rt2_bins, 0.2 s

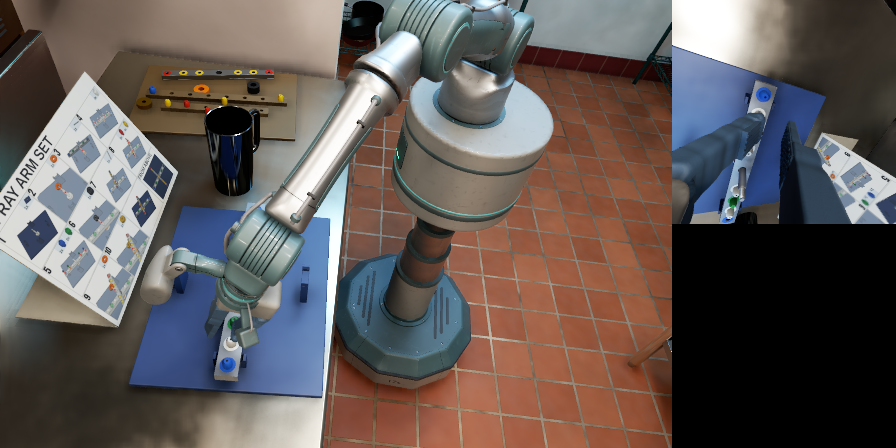R 445 652 1043, 34 1 -94, 93 15 33, 25. Base. Camera 266 1017 1777, 2 -65 -76, -98 -15 10

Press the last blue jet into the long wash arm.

0 142 102 149 121 129 133 184 128 128 128
